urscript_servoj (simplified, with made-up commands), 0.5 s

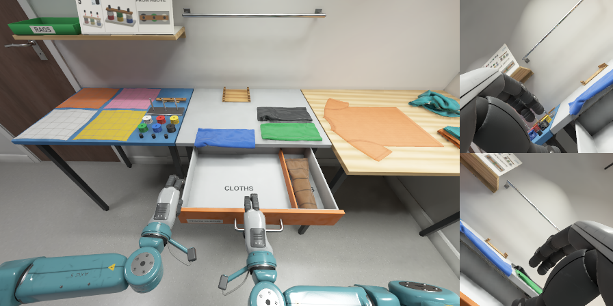R joints 34 26 -89 115 -65 -89 90, 432 -56 803, 78 -1 -63, 63 -1 78, 45, tips 15 17 125, 21 77 126, 4 77 125. L joints 45 46 -90 124 -51 -82 100, 481 154 817, 74 -1 -67, -67 0 -74, 45, tips 15 -17 124, 21 -77 126, 4 -77 125. Torso joints 235. Base. Head 0 45. Camera 179 0 1292, 71 0 -71, 0 -100 0
right: servoj([0.5847, 0.4518, -1.5512, 2.0092, -1.1388, -1.5618, 1.5779])
right: rq_move(136)
right: set_thumb([0.015, 0.017, 0.125])
right: set_index([0.021, 0.077, 0.126])
right: set_middle([0.004, 0.077, 0.125])
left: servoj([0.7846, 0.8017, -1.5650, 2.1592, -0.8972, -1.4238, 1.7366])
left: rq_move(136)
left: set_thumb([0.015, -0.017, 0.124])
left: set_index([0.021, -0.077, 0.126])
left: set_middle([0.004, -0.077, 0.125])
set_torso([0.235])
set_base([0.000, 0.000, 0.0000])
set_head([0.0009, 0.7846])

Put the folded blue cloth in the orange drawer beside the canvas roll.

right: servoj([0.6550, 0.3990, -1.5104, 1.9479, -1.0348, -1.5223, 1.5615])
right: rq_move(134)
left: servoj([0.7374, 0.8157, -1.5957, 2.1355, -1.0043, -1.4385, 1.7927])
left: rq_move(134)
left: set_index([0.021, -0.077, 0.125])
set_head([0.0026, 0.7840])
